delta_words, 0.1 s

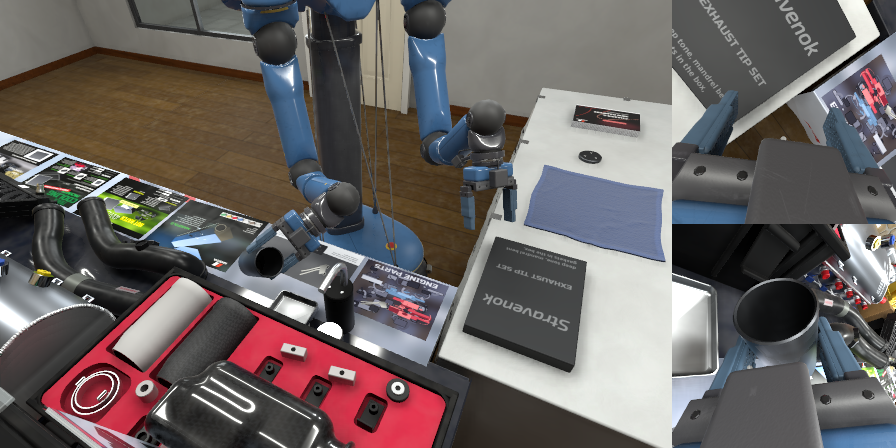R -196 634 611, -81 38 -45, -53 -79 29, 65. L 312 607 685, 7 87 -49, -95 -9 -29, 94. Camera 757, -4 66 75, 100 6 0

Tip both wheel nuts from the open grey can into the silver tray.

R left 2 up 1 tipaway 0 close 10 L right 0
